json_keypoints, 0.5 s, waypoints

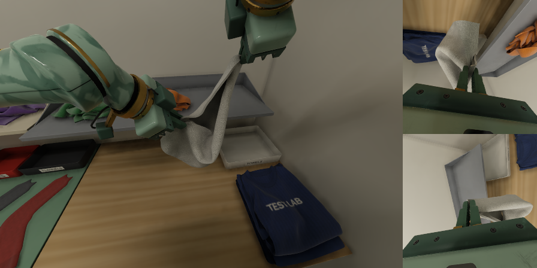R 445 -90 587, 74 -12 -66, -67 -17 -73, 4. L 413 54 444, 54 -43 -72, 84 30 45, 10. Base. Head 0 40. Camera 133 0 639, 76 0 -64, 0 -100 0
{"right": {"points": [355.6, -75.8, 665.9, 452.9, -87.6, 595.7, 437.0, -91.7, 578.4]}, "left": {"points": [347.4, 105.8, 530.6, 425.1, 58.6, 450.9, 400.2, 49.5, 437.5]}, "base": [0.0, 0.0, 0.000], "head": [-0.001, 0.699]}

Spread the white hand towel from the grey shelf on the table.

{"right": {"points": [355.9, -76.3, 666.5, 452.7, -87.8, 595.6, 438.0, -91.8, 579.7]}, "left": {"points": [346.4, 105.5, 530.2, 423.6, 58.2, 450.3, 401.6, 50.1, 438.3]}, "base": [0.0, -0.2, 0.001]}
